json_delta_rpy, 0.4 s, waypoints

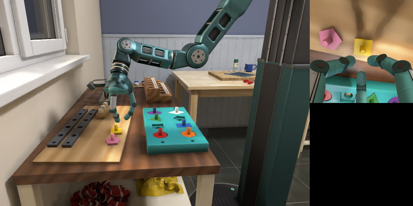R 564 104 872, 0 0 -100, -36 -93 0, 26, tips 0 -21 152, 18 11 152, -18 11 153. Base. Camera 517 827 1154, -10 -95 -31, -99 11 1

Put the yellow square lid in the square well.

{"arm": {"position": {"x": 16.1, "y": -1.6, "z": -7.2}, "rotation": {"roll": 0.0, "pitch": -0.4, "yaw": 0.0}, "thumb": {"thumb_x": 0.0, "thumb_y": -0.3, "thumb_z": 0.3}, "index": {"index_x": 0.0, "index_y": 0.1, "index_z": 0.0}, "middle": {"middle_x": -0.2, "middle_y": -0.4, "middle_z": 0.2}}, "base": {"forward": 0.1, "left": 0.0, "turn_left": 0.0}}
